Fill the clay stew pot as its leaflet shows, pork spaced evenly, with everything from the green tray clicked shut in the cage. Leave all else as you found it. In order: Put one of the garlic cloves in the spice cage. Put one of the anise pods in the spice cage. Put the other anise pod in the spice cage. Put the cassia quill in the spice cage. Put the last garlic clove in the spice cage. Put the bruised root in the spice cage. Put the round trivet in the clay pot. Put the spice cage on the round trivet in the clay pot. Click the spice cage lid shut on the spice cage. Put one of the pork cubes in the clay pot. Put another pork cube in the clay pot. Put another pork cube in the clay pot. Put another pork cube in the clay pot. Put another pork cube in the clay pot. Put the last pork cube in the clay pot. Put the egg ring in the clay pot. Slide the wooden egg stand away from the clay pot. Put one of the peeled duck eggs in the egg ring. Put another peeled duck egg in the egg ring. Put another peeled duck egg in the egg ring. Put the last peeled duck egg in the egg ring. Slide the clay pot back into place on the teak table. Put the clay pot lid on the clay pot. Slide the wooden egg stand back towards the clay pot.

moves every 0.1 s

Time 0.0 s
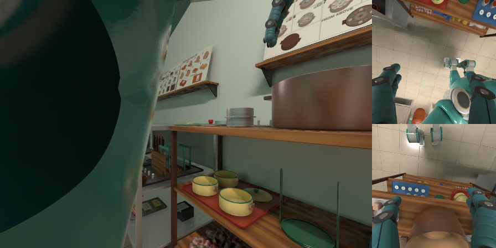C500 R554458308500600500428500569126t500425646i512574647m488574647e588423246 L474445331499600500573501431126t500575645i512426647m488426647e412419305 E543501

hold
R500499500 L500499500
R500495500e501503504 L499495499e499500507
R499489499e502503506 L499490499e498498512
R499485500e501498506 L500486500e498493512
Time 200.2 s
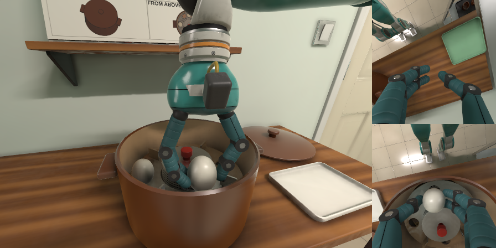C521 R506537295501599486400500493035t500472645i512525647m488524647e579471301 L404517277501600500403501525016t500517646i512484647m488484646e367460212 E486522

R500530500
R500520499
R500511499
hold
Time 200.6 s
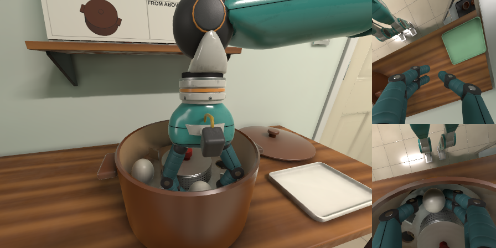C521 R506547294501599486400500493035t500472645i512525647m488524647e578477301 L404517277501600500403501525016t500517646i512484647m488484646e367460212 E486522

hold
hold
Rt500503500i500498500m500498500
Rt500499500i500499500m500499500
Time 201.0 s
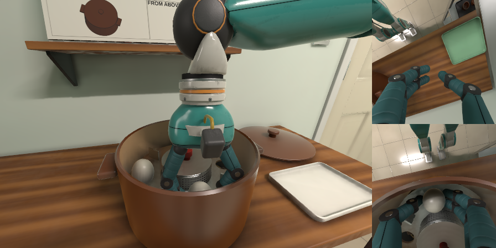C521 R506547294501599486400500493036t500472645i512525647m488524647e579477301 L404517277501600500403501525016t500517646i512484647m488484646e367460212 E486522

Rt500499500i500501500m500501500
Rt500497500i500503500m500503500
Rt500496500i500504500m500504500
Rt500494500i500507500m500509500
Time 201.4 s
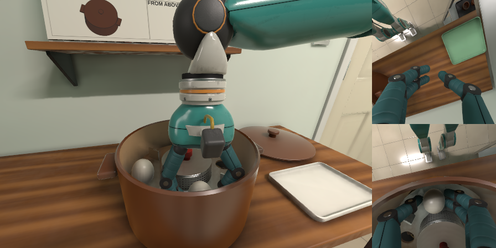C521 R506547294501599486400500493043t500468646i512528647m488528647e579477301 L404517277501600500403501525016t500517646i512484647m488484646e367460212 E486522

Rt500496500i500506500
Rt500498500
hold
hold
R500493501
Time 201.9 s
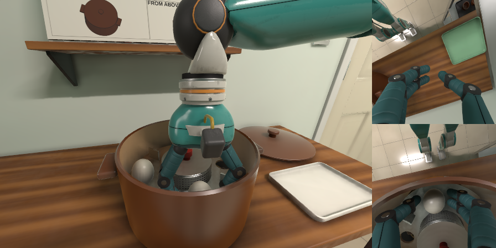C521 R506547294501599486400500493052t500465645i512533647m488534647e579477301 L404517277501600500403501525016t500517646i512484647m488484646e367460212 E486522

R500479501
R500471500t500497500i500503500m500502500e501480500
R500471499
R504475506
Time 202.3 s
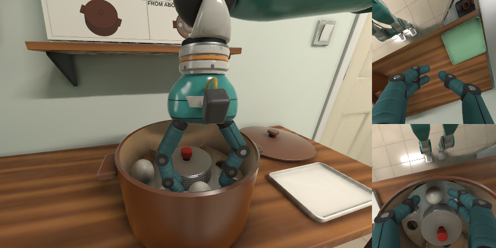C521 R506537295500599486400499493055t500463645i512535647m488535647e579470301 L404518277500600500403501525016t500517646i512484647m488484646e368460212 E486522

R511479516500499501500
R520479528501495503500
R529478539503489505500
R535478545505485507500
